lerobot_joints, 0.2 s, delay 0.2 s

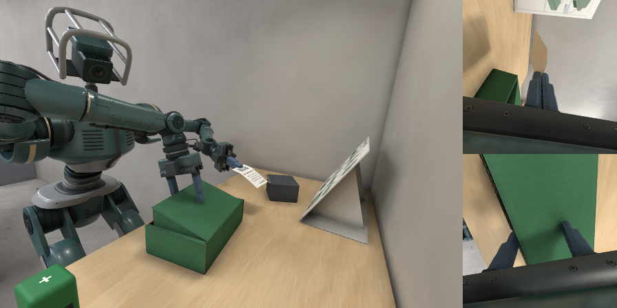R joints 110 18 -106 99 -89 73 -15, 478 -15 102, 29 3 -96, 95 11 29, 67. L joints 70 79 -86 130 -11 -28 3, 510 229 143, 91 -39 -17, 16 -7 99, 0. Torso joints 284. Base. Camera 830 -447 360, -45 86 -22, 88 47 6
{"right_j1.pos": 110.3, "right_j2.pos": 17.6, "right_j3.pos": -106.1, "right_j4.pos": 99.3, "right_j5.pos": -88.6, "right_j6.pos": 73.0, "right_j7.pos": -15.2, "right_grip.pos": 61, "left_j1.pos": 70.1, "left_j2.pos": 79.0, "left_j3.pos": -86.5, "left_j4.pos": 129.9, "left_j5.pos": -11.0, "left_j6.pos": -28.3, "left_j7.pos": 2.7, "left_grip.pos": 0, "t1.pos": 284.3, "forward.pos": 0.0, "left.pos": 0.0, "turn_left.pos": 0.0}

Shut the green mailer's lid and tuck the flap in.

{"right_j1.pos": 107.6, "right_j2.pos": 14.9, "right_j3.pos": -104.4, "right_j4.pos": 89.0, "right_j5.pos": -75.2, "right_j6.pos": 80.0, "right_j7.pos": -25.5, "right_grip.pos": 70, "left_j1.pos": 69.9, "left_j2.pos": 79.0, "left_j3.pos": -86.5, "left_j4.pos": 129.8, "left_j5.pos": -11.2, "left_j6.pos": -28.3, "left_j7.pos": 2.9, "left_grip.pos": 0, "t1.pos": 285.1, "forward.pos": 0.0, "left.pos": 0.1, "turn_left.pos": 0.0}
